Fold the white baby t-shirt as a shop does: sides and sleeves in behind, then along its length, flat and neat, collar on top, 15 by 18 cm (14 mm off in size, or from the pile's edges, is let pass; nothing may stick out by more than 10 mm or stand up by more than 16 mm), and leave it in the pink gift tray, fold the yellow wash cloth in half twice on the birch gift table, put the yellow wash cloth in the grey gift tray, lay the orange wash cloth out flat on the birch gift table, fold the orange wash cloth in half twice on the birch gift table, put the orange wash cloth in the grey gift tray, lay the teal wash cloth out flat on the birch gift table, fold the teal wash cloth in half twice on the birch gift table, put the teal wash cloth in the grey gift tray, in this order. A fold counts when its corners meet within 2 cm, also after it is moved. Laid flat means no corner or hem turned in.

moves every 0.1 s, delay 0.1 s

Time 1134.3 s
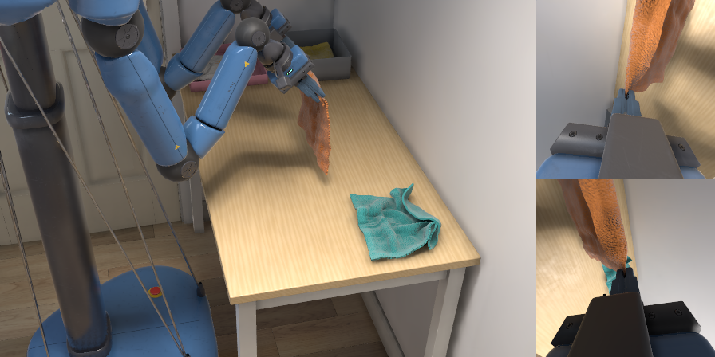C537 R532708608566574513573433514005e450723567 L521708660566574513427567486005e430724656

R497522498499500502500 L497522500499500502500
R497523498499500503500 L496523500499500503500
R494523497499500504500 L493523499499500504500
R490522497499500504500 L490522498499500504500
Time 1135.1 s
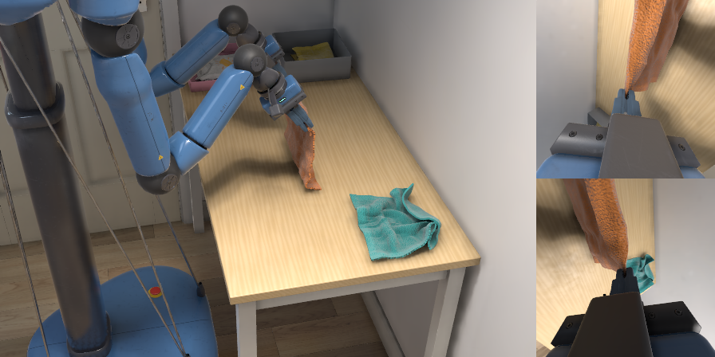C537 R524728605557581511580442516005e440726560 L513728659557581511420558484005e416727656

R483519496499499505500 L483519497499500505500
R483520497499499505500 L483520497499500506500
R483520497499500505500 L483520497499500506500
R483519496499500506500 L482519496499500505500
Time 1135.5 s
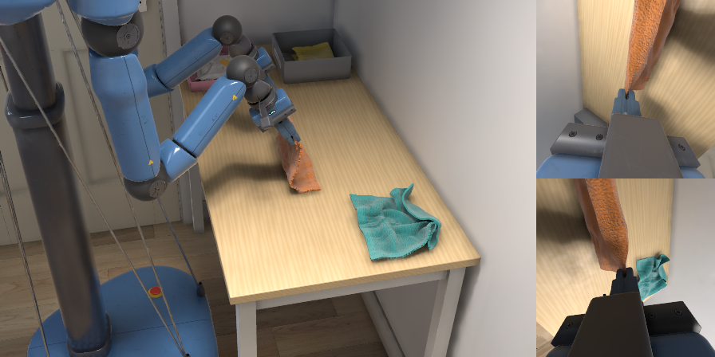C537 R517736604551585510584448517005e434727555 L506736658550586510416551483005e409727657

R482518496499500506500 L482518496499500505500
R482518496499500505500 L482518496499500505500
R482519496499500505500 L482519496499500506500
R482519496499500506500 L482519496499500506500
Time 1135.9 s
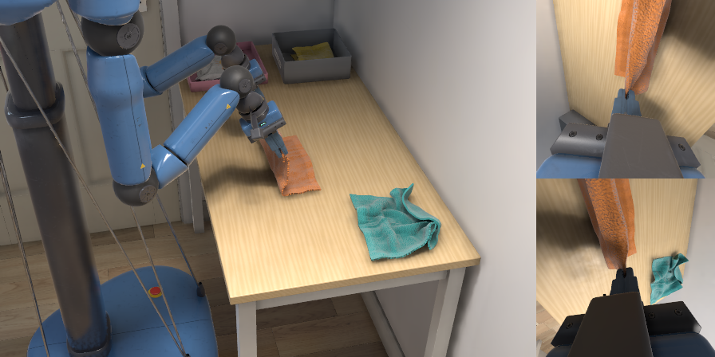C537 R508746602543590509588456518005e428727550 L497746656543590509412544483004e400727657

R482518497499500506500 L482519497498500506500
R482519496499500507500 L482518497498500506500
R482519496499500507500 L482518496499500507500
R482518496498500507500 L482518496499500507500
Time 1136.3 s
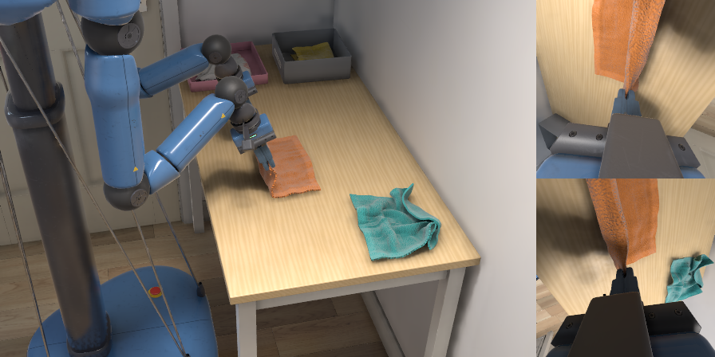C537 R500754600534594507592465518005e424727546 L489754655534594507408535482004e394726658

R482518497498500506500 L482518496499500507500
R482518496499500506500 L482518496498500506500
R482518496499500507500 L482518496498500507500
R481518496499500508500 L481518496498500507500
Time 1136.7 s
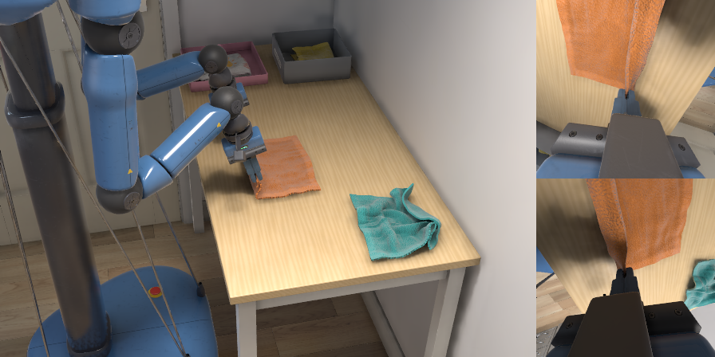C537 R492762599525597505595475519005e421726543 L481762653525597505405525481004e390725659

R481518496498500508500 L481518496499500508500
R482517497498500508500 L481517496499500508500
R482515497498500508500 L483515496498500508500
R483512496499500508500 L484512497498500507500
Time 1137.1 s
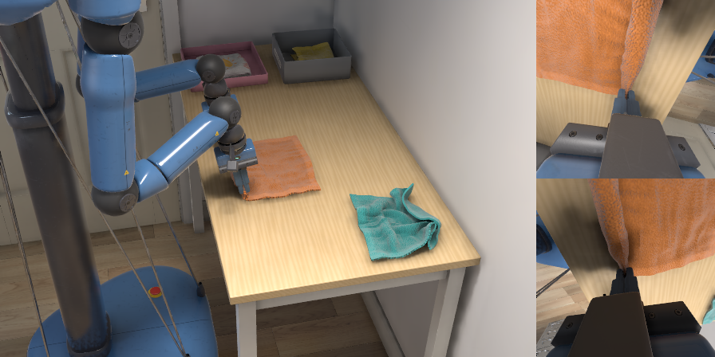C537 R485769598515599503597485519005e420726542 L474769652515599503403515481004e387725659

R486508496499500506500 L486508498499500506500
R490506498499500504500 L489506498499500505500
R495503499
L498502500
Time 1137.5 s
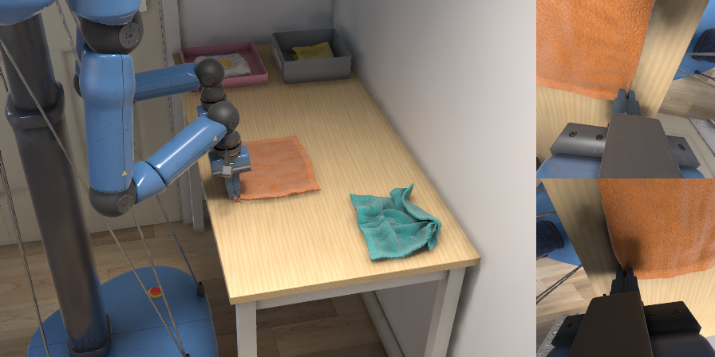C537 R479772596507600502598492519005e418726541 L469772651507600501402507481005e386724659

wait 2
R499500500500500501500 L499500500
R499498500 L499498500500500501500
R499495500499500502500 L499495500500500502500
R499493500499500502500 L499493500500500502500
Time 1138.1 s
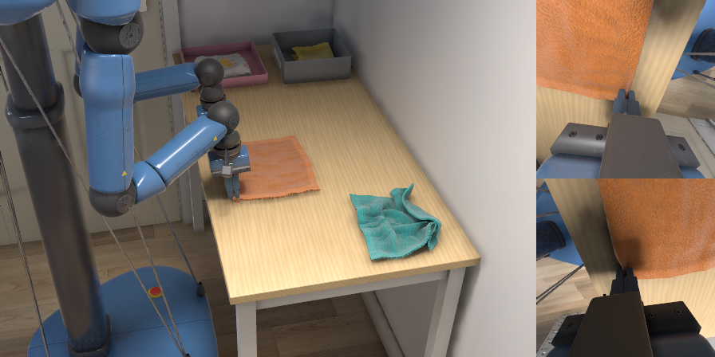C537 R479771596506600502598493519005e418726541 L468772650506600501402507481005e386724659

R499493499500500502500 L498493500499500502500
R498494499500500502500 L497494500499500502500
R496494499499500502500 L496494499500500502500
R495494499499500503500 L495494498500500503500
